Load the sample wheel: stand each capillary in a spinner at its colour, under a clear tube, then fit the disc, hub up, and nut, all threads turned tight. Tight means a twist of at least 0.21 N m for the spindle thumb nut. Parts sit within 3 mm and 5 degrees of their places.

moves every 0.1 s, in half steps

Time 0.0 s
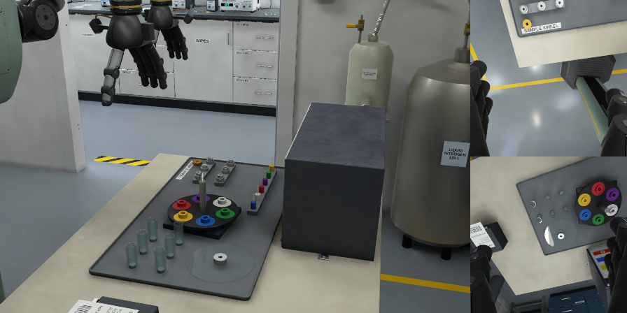C522 R447570505500600500548500588126t500425645i523574647m500574647r477574647e371493489 L450579618500600500451500413126t500576645i523426647m500426647r477426647e393493667

R496498498 L497498500
hold
L497498500499498498500
L497500502497494500500
L496500505496488501500
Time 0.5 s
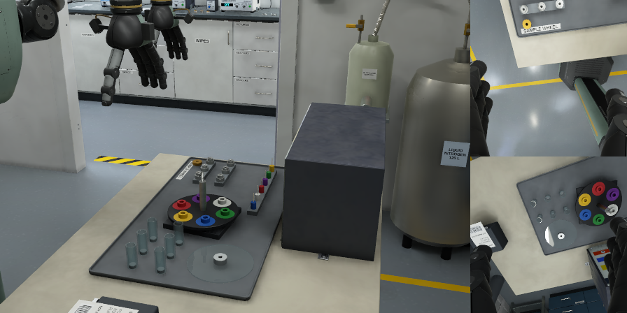C522 R447570505500600500548500588126t500425645i523574647m500574647r477574647e371493489 L451579619500600498454499411126t500576645i523426647m500426647r477426647e392493668

L499502508493484501500
L501504507488482501500
L502506509487478503500
L502510509487474503500
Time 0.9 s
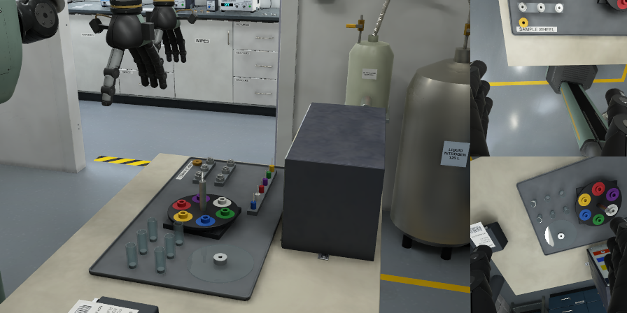C522 R447570505500600500548500588126t500425645i523574647m500574647r477574647e371493489 L452581621500599489469490405126t500576645i523426647m500426647r477426647e391498673

L501512507485472504500
L501514504482470506500
L503518500481468507500
L503524498480466510500e507558532
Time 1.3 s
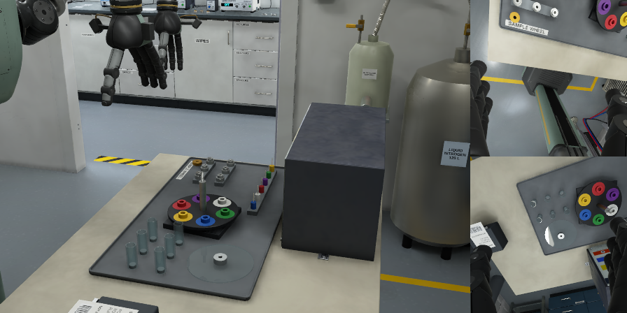C522 R447570505500600500548500588126t500425645i523574647m500574647r477574647e371493489 L453585621498597475493475403126t500576645i523426647m500426647r477426647e390508680

L502526493480464513500e512566531
L505528486478464517500e515568526
L504530476477466520500e520570523
L506532468479468522500e526574518
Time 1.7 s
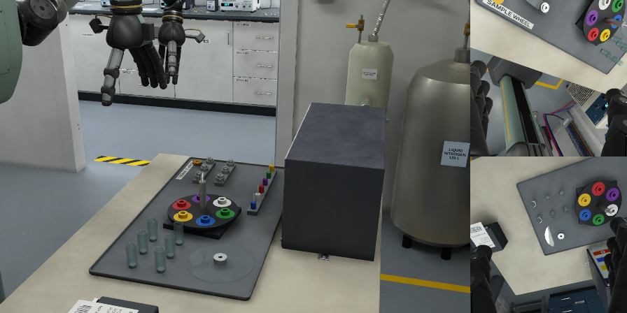C522 R447570505500600500548500588126t500425645i523574647m500574647r477574647e371493489 L454591618494591458523460411126t500576645i523426647m500426647r477426647e393523686

L504532459480470523500e531576511
L505532451481470525500e537574502
L506530442484474528500e546570495
L504526434486476531500e555568486
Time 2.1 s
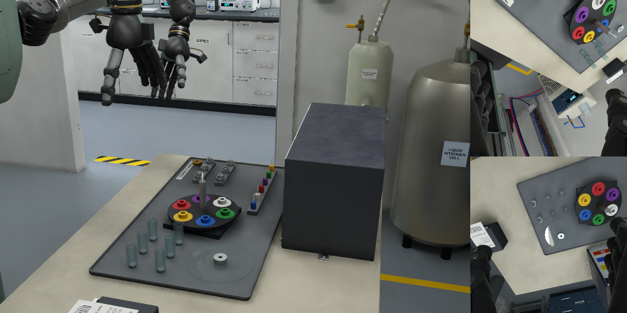C522 R447570505500600500548500588126t500425645i523574647m500574647r477574647e371493489 L456598606487582444550457425126t500576645i523426647m500426647r477426647e400538687

L501524426489480531500e558562478
L501520423493482531500e562554470
L500516419496486528500e565548463
Re504504505 L498512418501488527500e564534455
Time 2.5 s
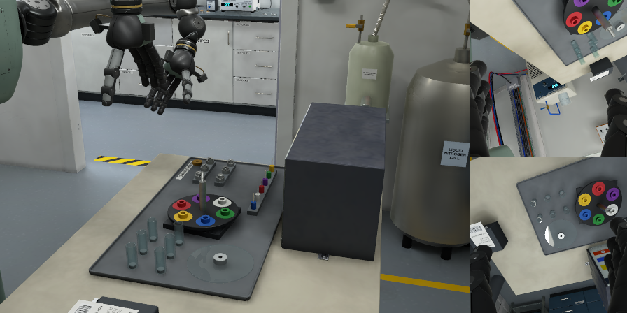C522 R447570505500600500548500588126t500425645i523574647m500574647r477574647e371493489 L457603589475574438568467434126t500576645i523426647m500426647r477426647e413550681

L496512420505490526500e565522450
L499508420510492523500e570508443
L497508424515494519500e569500439
L495506435518496514500e559488439
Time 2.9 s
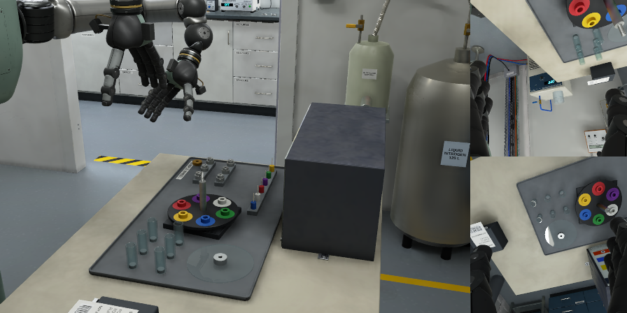C522 R447570505500600500548500588126t500425645i523574647m500574647r477574647e371493489 L457605572466575443575485436126t500576645i523426647m500426647r477426647e427553669

L497506444522496508500e554476438
L502502453524494504500e546466439
L505500464527494502500e542458437
L508498471527492499500e535452440
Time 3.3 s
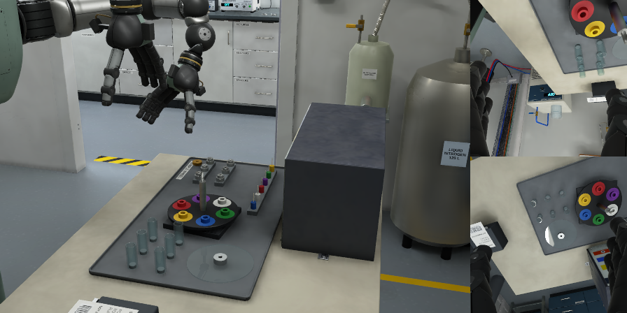C522 R447570505500600500548500588126t500425645i523574647m500574647r477574647e371493489 L458607563465583457578500438126t500576645i523426647m500426647r477426647e437546656

R496500501 L514496479526492495500e528448441
L519492485527490492500e522444443
L524490494527488489500e515444448
L525486503526488488500e509444453
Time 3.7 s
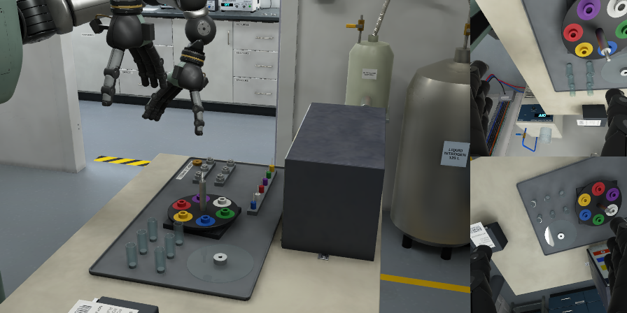C522 R447570505500600500548500588126t500425645i523574647m500574647r477574647e371493489 L463605561474592472583507445126t500576645i523426647m500426647r477426647e442534645

L527482509525488486500e504444456
L530480512523488484500e499446460
L531478517522488486500e496448462
L530478520519488485500e494454466
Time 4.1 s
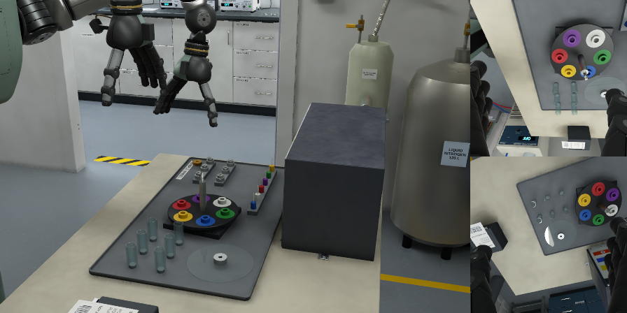C522 R447570506500600500548500588126t500425645i523574647m500574647r477574647e371493489 L471602565485598486589507455126t500576645i523426647m500426647r477426647e441522637

R496498498 L529476521516488485500e492456471
L526476520515490486500e490460475
L522478518513492487500e492466476
L518480517511492489500e493474478
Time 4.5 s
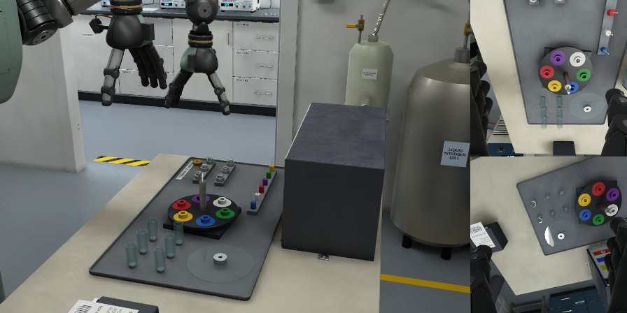C522 R447570505500600500548500588126t500425645i523574647m500574647r477574647e371493489 L477597569496600496592502462126t500576645i523426647m500426647r477426647e439513633

L515482513508494491500e494480482
L510486510506496495500e496486485
L505490506505496496500e499490488
hold
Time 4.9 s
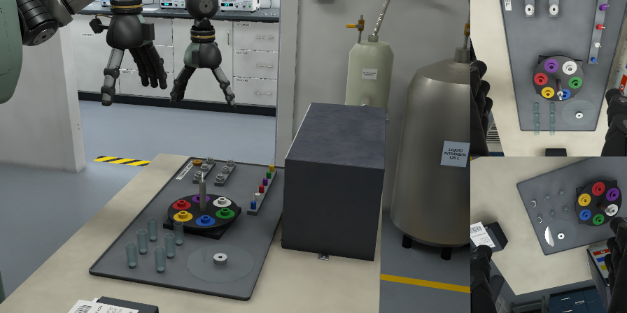C522 R447570505500600500548500588126t500425645i523574647m500574647r477574647e371493489 L480595571500600500594500465126t500576645i523426647m500426647r477426647e437509631

hold
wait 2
L494496499
L493496498
L493496498
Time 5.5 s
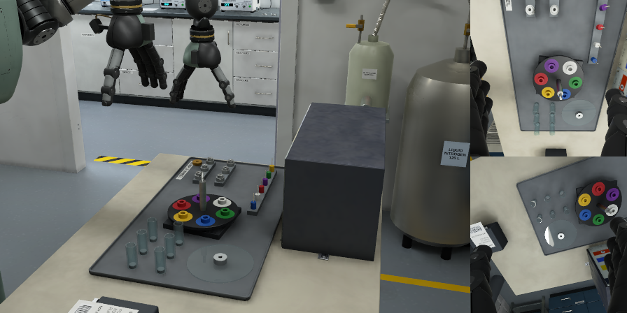C522 R447570505500600500548500588126t500425645i523574647m500574647r477574647e371493489 L479595571500600500594500465126t500576645i523426647m500426647r477426647e437509631

hold
hold
hold
B501504503
B504514513
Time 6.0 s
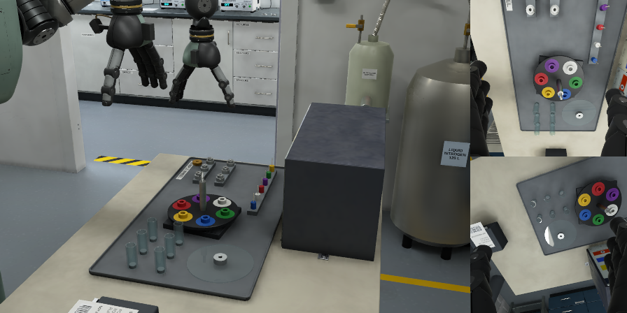C522 R448570506500600500548500588126t500425645i523574647m500574647r477574647e371493490 L479594572500600500594500465126t500576645i523426647m500426647r477426647e437509632

B507528525
B509539534
B511546539
B511545539
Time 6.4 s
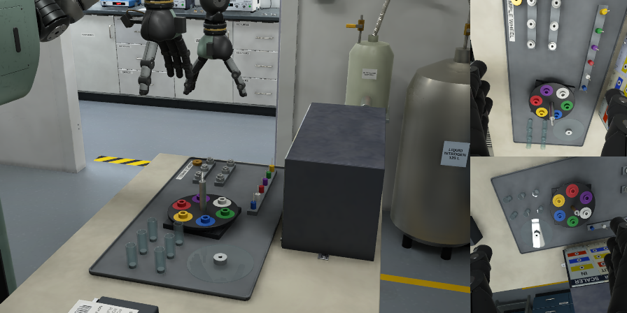C522 R464570530500600500539500592126t500425645i523574647m500574647r477574647e389494508 L489595599500600500597500475126t500576645i523426647m500426647r477426647e441509655

B509537533
B505524522
B502509509
hold
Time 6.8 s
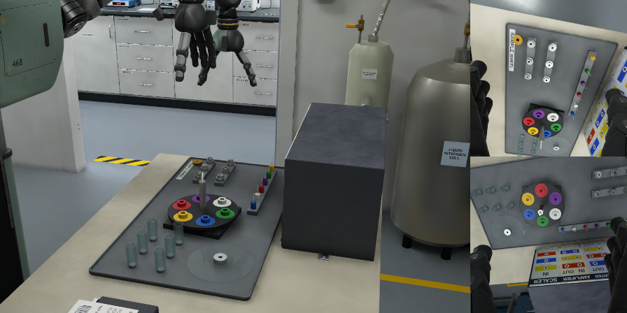C522 R474570552500600499532501595126t500425645i523574647m500574647r477574647e400493520 L495595622499600499598500482126t500576645i523426647m500426647r477426647e442509672

hold
hold
hold
hold
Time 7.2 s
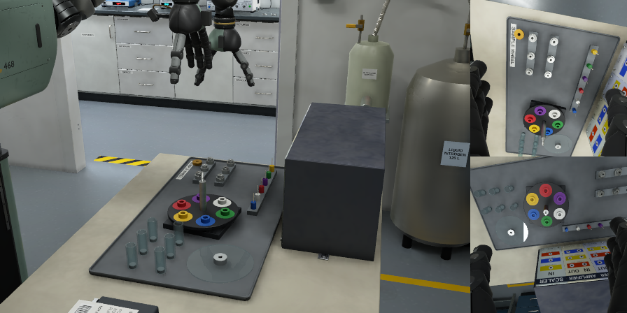C522 R473570548500600500533500595126t500425645i523574647m500574647r477574647e400494520 L493594618500600500598500481126t500576645i523426647m500426647r477426647e442509671

hold
hold
hold
hold
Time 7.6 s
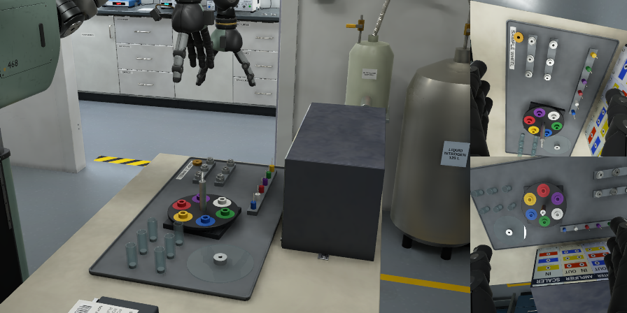C522 R473570549500600500532500595126t500425645i523574647m500574647r477574647e400493520 L494594620500600500598500481126t500576645i523426647m500426647r477426647e442509671

L497500500
R498510504e505514509 L500510503e503512498
R498524504e503530508 L500524503e504526495
R497538500e504544505 L497538500e504540495
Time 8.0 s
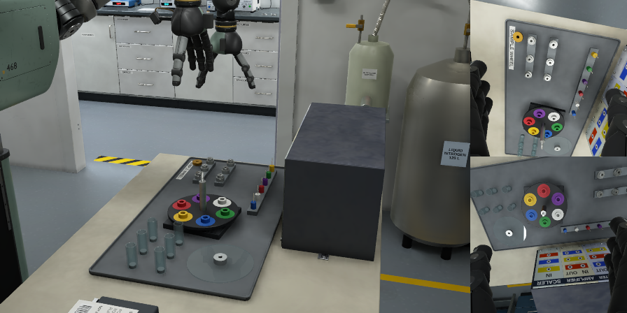C522 R473573549500600500533500595126t500425645i523574647m500574647r477574647e400496521 L494598620500600500598500481126t500576645i523426647m500426647r477426647e442512671

R496548495e506548501 L496546498e505546496
R495552496e506550498 L495550496e506548498
R495544496e506548501 L498544497e505544496
R496538498e504546505 L497538500e504542495
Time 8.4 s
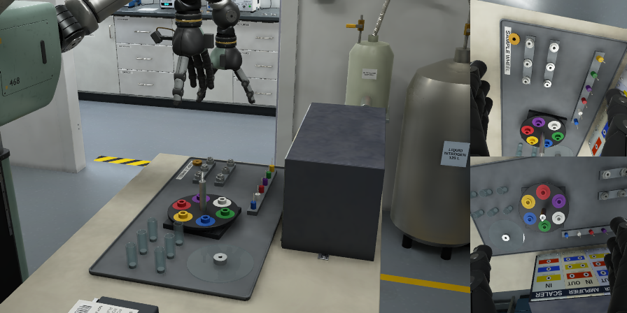C522 R473584549500600500532500595126t500425645i523574647m500574647r477574647e401506519 L494608619500600500598500481126t500576645i523426647m500426647r477426647e443522671

R496536501e503544508 L497534500e502540496
R496530501e501542512 L496528498e501538494
R496514498e500528513 L496514498e501524494
hold
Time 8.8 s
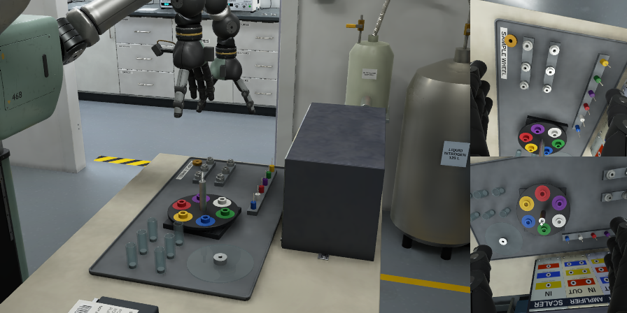C522 R473590549500600500532500595126t500425645i523574647m500574647r477574647e400514521 L494615619500600500598500481126t500576645i523426647m500426647r477426647e442529671

hold
hold
hold
hold
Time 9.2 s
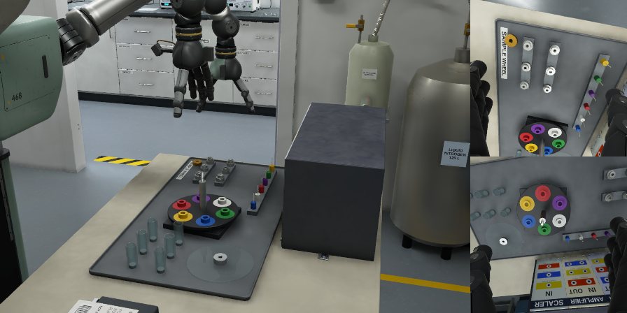C522 R473590549500600500533500595126t500425645i523574647m500574647r477574647e400514521 L494615619500600500598500481126t500576645i523426647m500426647r477426647e442529671

Li500497499r500497499
Li500489495r500489495
Li500480489r500483491
Li500481489r500485492
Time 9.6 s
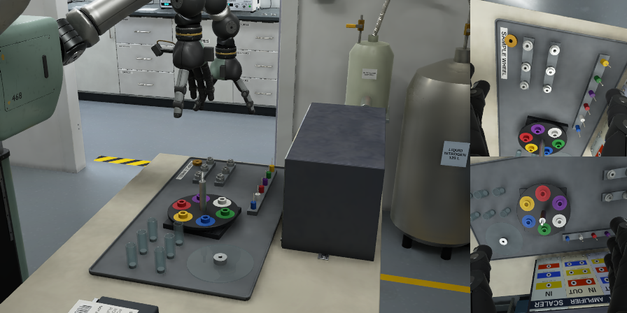C522 R473590549500600500533500595126t500425645i523574647m500574647r477574647e400514521 L494615619500600500598500481126t500576645i523412640m500426647r477413641e442529671

Li500484489r500484489
Li500489491r500487490
Lr500490492
hold
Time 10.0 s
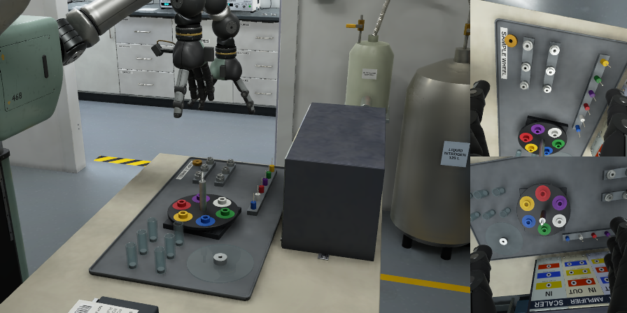C522 R473590549500600500533500595126t500425645i523574647m500574647r477574647e400514521 L494615619500600500598500481126t500576645i523399630m500426647r477398630e442529671

hold
Ri500503499r500503499
Ri500512495r500512495
Ri500518491r500518491
Ri500518490r500518490
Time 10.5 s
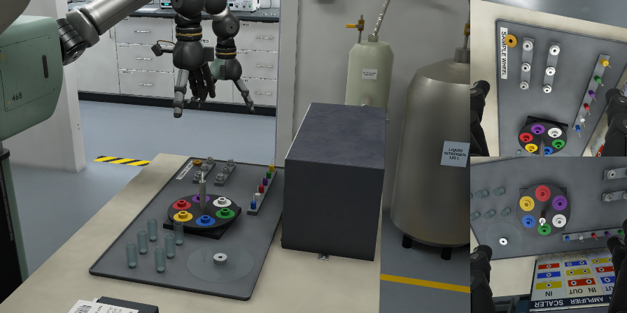C522 R473590549500600500533500595126t500425645i523588641m500574647r477588641e400514521 L494615619500600500598500481126t500576645i523398629m500426647r477397629e442529671

Ri500518487r500518487
hold
Ri500507494r500507494
Ri500503497r500503497
